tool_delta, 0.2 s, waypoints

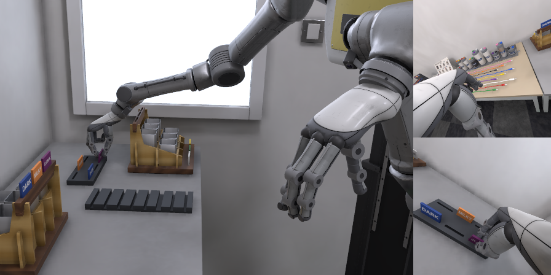R -344 519 1362, 0 99 -10, -100 0 -3, 3, tips 17 39 134, 25 59 135, 7 59 135, -11 44 71. L 164 238 506, 0 100 0, 85 0 53, 104, tips 9 10 133, 25 -112 135, 6 -113 135, -11 -113 131. Base. Camera 560, 1 31 95, 100 -4 0

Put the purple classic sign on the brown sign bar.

R501499488500500500497t501511497i499495498m500494498r500500497 L500500500 B500500500
